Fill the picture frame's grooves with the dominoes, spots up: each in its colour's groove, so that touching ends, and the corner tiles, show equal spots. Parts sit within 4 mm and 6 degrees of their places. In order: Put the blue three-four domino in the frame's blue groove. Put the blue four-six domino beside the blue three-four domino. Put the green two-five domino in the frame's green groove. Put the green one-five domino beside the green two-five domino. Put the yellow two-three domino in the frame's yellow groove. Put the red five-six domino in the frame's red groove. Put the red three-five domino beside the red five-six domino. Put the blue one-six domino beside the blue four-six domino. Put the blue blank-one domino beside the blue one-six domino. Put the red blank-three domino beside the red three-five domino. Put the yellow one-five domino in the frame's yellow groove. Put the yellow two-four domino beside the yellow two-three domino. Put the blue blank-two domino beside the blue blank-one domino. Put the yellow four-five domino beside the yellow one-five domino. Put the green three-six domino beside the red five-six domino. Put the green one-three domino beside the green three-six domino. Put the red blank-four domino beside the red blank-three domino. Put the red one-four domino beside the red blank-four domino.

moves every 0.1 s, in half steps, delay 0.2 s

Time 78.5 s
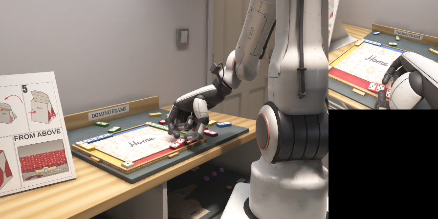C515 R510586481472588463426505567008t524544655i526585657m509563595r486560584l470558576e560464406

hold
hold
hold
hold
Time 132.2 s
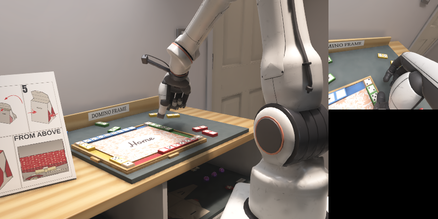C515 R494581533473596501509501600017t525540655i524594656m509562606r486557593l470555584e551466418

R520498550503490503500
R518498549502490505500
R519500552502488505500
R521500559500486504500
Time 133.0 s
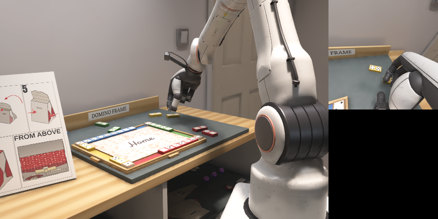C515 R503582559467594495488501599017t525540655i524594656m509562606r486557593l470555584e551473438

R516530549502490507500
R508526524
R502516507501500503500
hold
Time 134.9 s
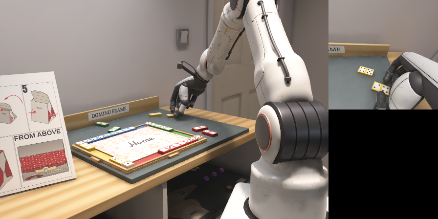C515 R506592573463593491476500597014t525542654i525592656m509562606r486557593l470555584e553485457

Rt500501500
Rt500502500i501495500
Rt500499500i500499500
Rt500501499i500498499m500500499r500500499l501500499
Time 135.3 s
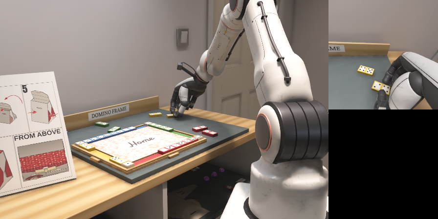C515 R506592573463593491476500597008t525545654i525586657m509562606r486557593l470555584e553485457

R500498496t500504498i501496497m500500495r500500496l501501497
R501488496t500505498i501495497l501501496
R500474496500502500500m500500495r500500496l501501496
R492458482500506500500t501507498i501494498m500500495r500500496l501501496
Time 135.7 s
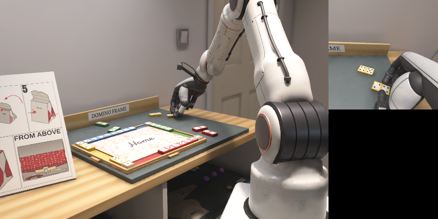C515 R506592573463593491476500597008t525544654i525586656m509562604r486557592l470555583e553485457

R480452463500510500500r500500496
R467458439500516500500m500500496r500501496l500501497
R459470421498520499500m500500496r500501496l500501497
R455482415496520499500
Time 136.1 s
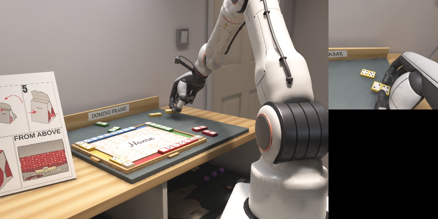C515 R504585569463592492481500598008t525545655i526586657m509562597r486557587l470557578e553480450

R456494422496520499500m500500496r499501496l500501497
R462500430496518499500
R467498439498514499500m500501497r499501497l500501498
R471498445498512499500
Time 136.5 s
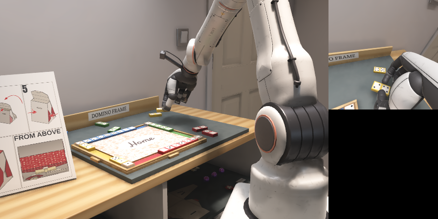C515 R495581552462593497497502600008t525545655i526586657m509562593r486558583l470558575e550471434

R472500449496512500500m500502498r500502499l500501499
R471500451496512500500
R473498452498512499500
R472498449498514499500
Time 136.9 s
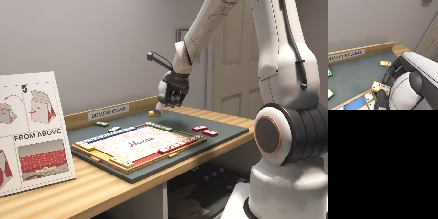C515 R489581540462593500508503600008t525545655i526586657m509563590r486559580l469559573e549468425

R469498446496514500500
R465500438496516500500
R459502425497520501500
R452500412497522501500
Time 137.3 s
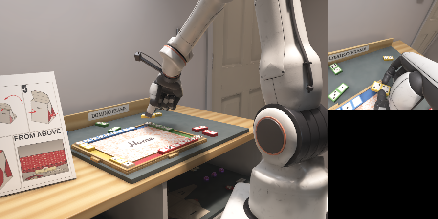C515 R483580529462593503518504598009t525545655i526586657m509564589r486560580l469560572e549466418

R444500398496526500500
R440500392493528502500
R437502389493530502500
R437502387493530502500
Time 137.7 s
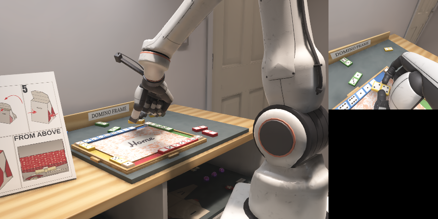C515 R473580511463592509536505593009t525545655i526586657m509564589r486560580l469560572e549465410

R437504387493528502500
R440506392493526502500
R443508400493524502500
R455516419493520502500
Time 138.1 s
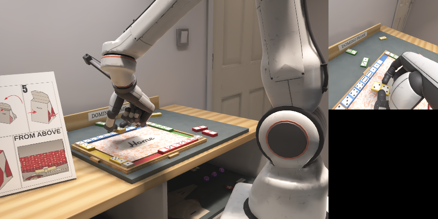C515 R459580487464592517557507582009t525545655i526586657m509564589r486560580l469560572e545465406

R468524443493514502500
R484524468494506500500
R495520485496502500500
hold
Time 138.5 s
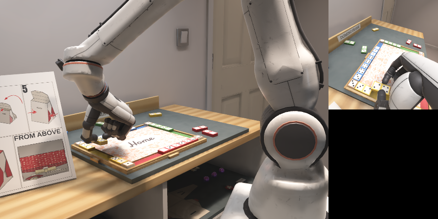C515 R449583470466592521569509572009t525545655i526586657m509564589r486560580l469560572e535467406

R502504501
hold
hold
hold
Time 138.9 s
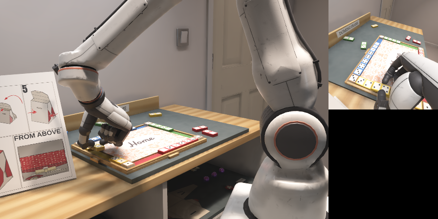C515 R448586468466592520570510571009t525545655i526586657m509564589r486560580l469560572e533468406

hold
hold
R504500501
hold
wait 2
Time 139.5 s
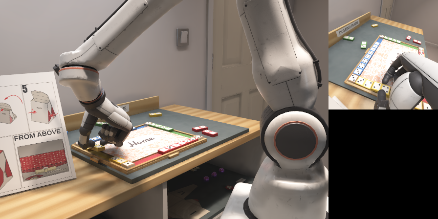C515 R449586468466592519570510571009t525545655i526586657m509564589r486560580l469560572e534468406

R502502501501502503500
R502506501502504505500
R503510499
R502510501
R502506501
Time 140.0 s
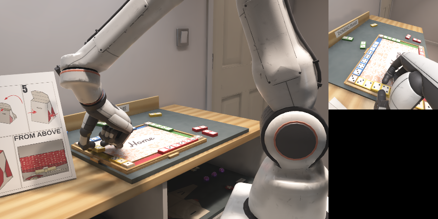C515 R449587468465591521571511570009t525545655i526586657m509564589r486560580l469560572e533468406

R503502503
R503502503
R503502503
R502502501504502495500
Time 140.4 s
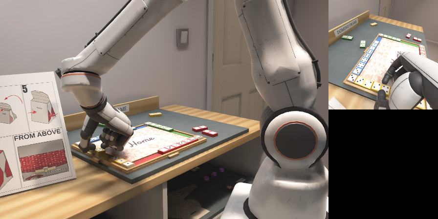C515 R449589468465591521571511570009t525545655i526586657m509564589r486560580l469560572e533468406

R500502500509502493500
R496502499510500491500
R497500497510500491500
R498500499
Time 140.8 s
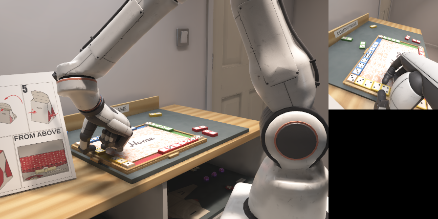C515 R449589469469592525572506570009t525545655i526585657m509564589r486560580l469560572e530469406

R500500500
hold
hold
R502500501t500503499i500497499
Rt500499500i500499500
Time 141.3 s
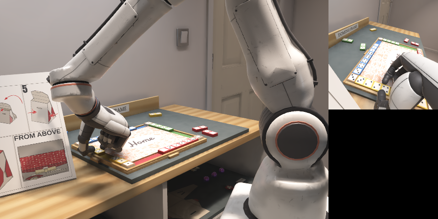C515 R449589469472592528572501570009t525545655i526586657m509564589r486560580l469560572e527470406

R502492501i500501500
R502482505500498500500t500498500i500502500
R501472522499490502500t500497500i500503500
R501470543499480504500t500495500i499507500m500498507r500498506l500500503
R497478576497468508500t500497500m500499508r500498505l501497507
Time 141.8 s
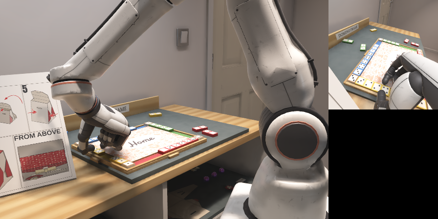C515 R449588469471592528571501570010t525544655i525586657m509564589r486560580l469560572e528470406

R490488603496458511500m500499508r500496506l502495506
R474494616496452511500m500500509r500499508l501497506
R455496616496452511500m500499508l500500504
R429496604497458509500l500501504
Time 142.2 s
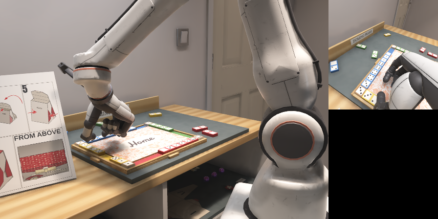C515 R446584484462591517553506585017t525540655i525593657m509563597r486558585l469557578e536467409

R408496581497468508500m499500503r500500503l501500503
R393496554500478506500
R389500536500486504500m500500501
R406508517500494504500
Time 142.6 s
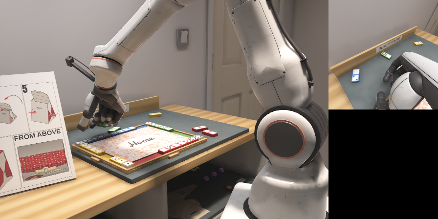C515 R431584505454589499523514596017t525540655i525593657m509562605r486558592l470556583e530472420

R435514508
R465514502503500503500
R485514499
hold
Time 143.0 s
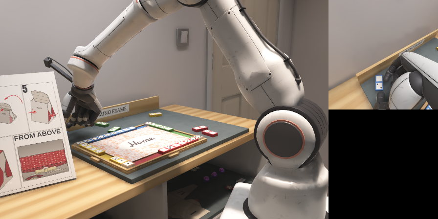C515 R411586510453588495517515597017t525540655i525593657m509562605r486557594l470556584e517480428

R500502500
hold
hold
R503506499
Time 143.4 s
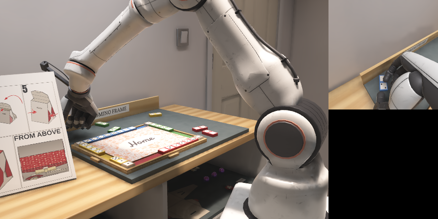C515 R409588510452588496516514598017t525540655i525593657m509562605r486557594l470556584e516481428

R503512499
R502514501
R502510501
R503506499
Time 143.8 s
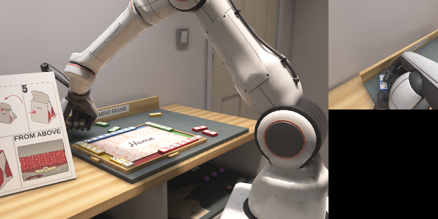C515 R409589510452588496516514598017t525540655i525593657m509562605r486557594l470556584e515482429

R503508497t499500500
R508508496i499501500
R515506493
R528506487498500499500i499502501
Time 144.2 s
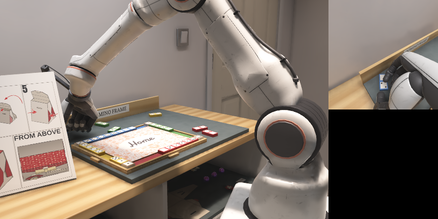C515 R409590510452587496516513598016t525540655i525592656m509562605r486557594l470556584e515482429

R539504482
R544502480
R544500480
R543498482
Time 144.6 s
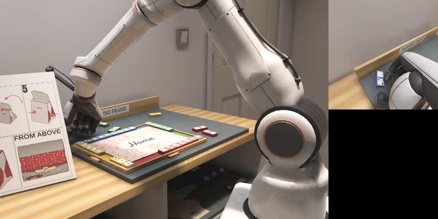C515 R414591508452588496516513598017t524540655i524594656m509562605r486557594l470556584e518480427

R540498483i500499500
R530498488
R520500492
R510496495
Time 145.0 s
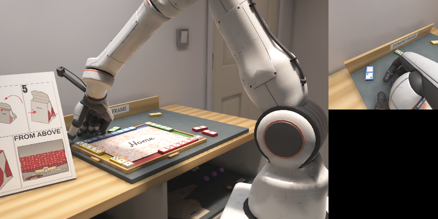C515 R423591504452587496516514598017t524540655i524594657m509562605r486557594l470556584e524475424

R505492498l500500501
R503486499
R506480502500502500500
R514476514501510498500
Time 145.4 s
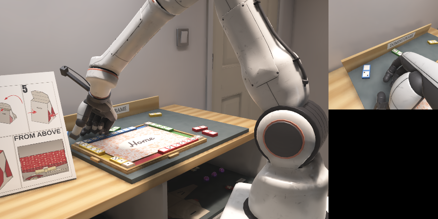C515 R425590503452588496516514598017t524539655i524593657m509562605r486557594l470556584e526474423

R528478528501522496500
R547484545502536490500
R564488564499550485500
R573494578498562482500
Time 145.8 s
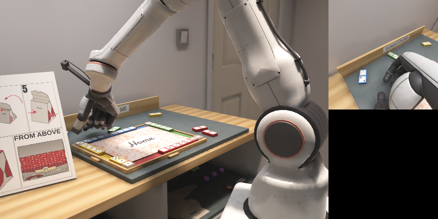C515 R428586506453588500524513596017t524539655i524593657m509562605r486557594l470556585e527473422

R576498582498568482500
R565498573496568482500
R548498560492568480500
R517500530492562482500
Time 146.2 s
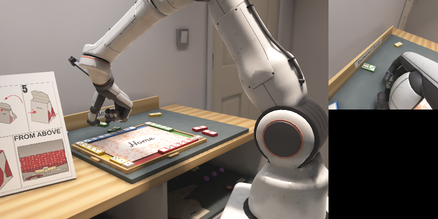C515 R444585523467593516564509576017t524539655i524593657m509562605r486557594l470556585e522478428

R487502500492556486500
R453502461493544489500
R424502434493534491500
R413502419496524494500
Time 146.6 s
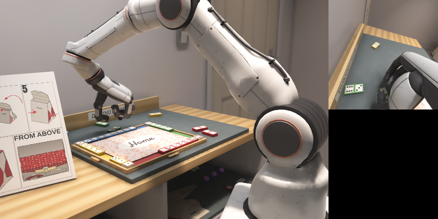C515 R450584531488597521592503539017t524540655i524593657m509562605r486557594l470556585e508493439

R415504419497514497500
R429512433498506499500
R452520452
R473520471
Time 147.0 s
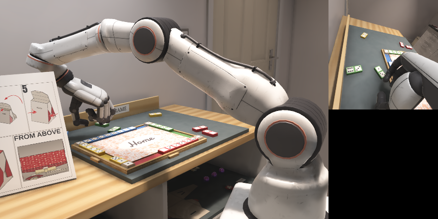C515 R433585515497598519598500520017t524540655i524593657m509562605r486557594l470556585e492511439

R488516487
R497512497
hold
R501506498498500499500
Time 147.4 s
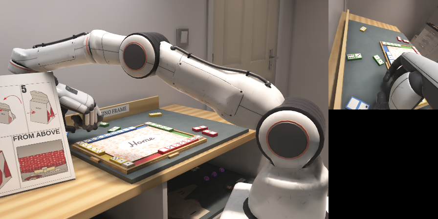C515 R426588509496598520598500519017t524540655i524593657m509562605r486557594l470556585e488517437

hold
R503506499
hold
R503502499
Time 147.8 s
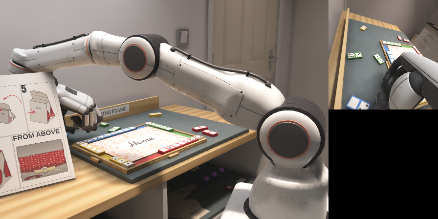C515 R426588508496598519598500519017t524540655i524593657m509562605r486557594l470556585e488518437

R504496501
R513490511
R524484526
R543486552500496500500
R557488570501492503500
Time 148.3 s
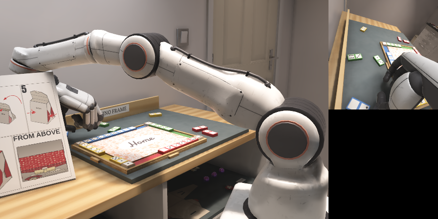C515 R427587510497598519598500519017t524540655i524593657m509562605r486557594l470556585e488517437

R569494585503486503500
R570496592505476504500
R548498571508464507500
R521496542511454510500
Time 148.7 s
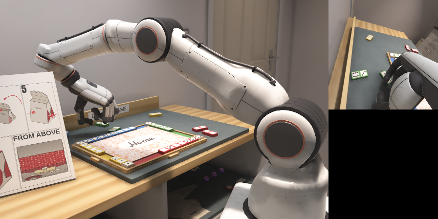C515 R439586527494598519596501527017t524540655i524593657m509562605r486557594l470556585e496509442

R480496501512444513500
R450498469511436517500
R423498442508432518500
R412496427506432519500
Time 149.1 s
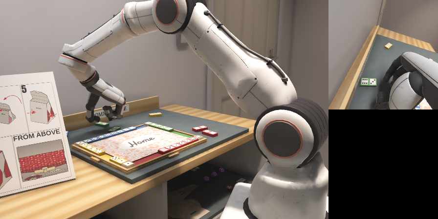C515 R439586534478596520579506561017t524540655i524593657m509562605r486557594l470556585e508493439

R411498424504438518500
R416498428502442518500
R428502441499452515500
R448506457498464512500
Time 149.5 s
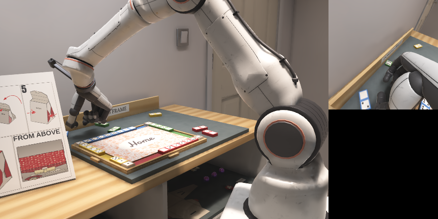C515 R420586518459591507540511591017t524540655i524593657m509562605r486557594l470556585e515482430

R467510473499476508500
R486510486498488506500
R498508495
R501502498
